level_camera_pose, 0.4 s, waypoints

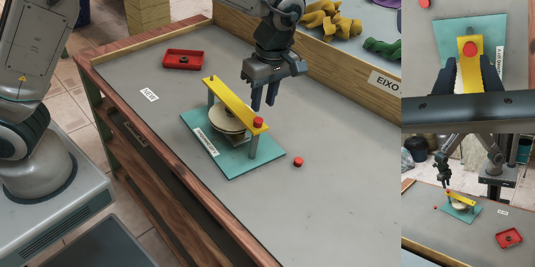R 146 447 555, 1 100 0, -88 1 -48, 31. Base. Camera 661, 0 70 71, 100 0 0
R537612389501600500412501452031 B500500500

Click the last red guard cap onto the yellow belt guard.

R549619387500600500412501452037
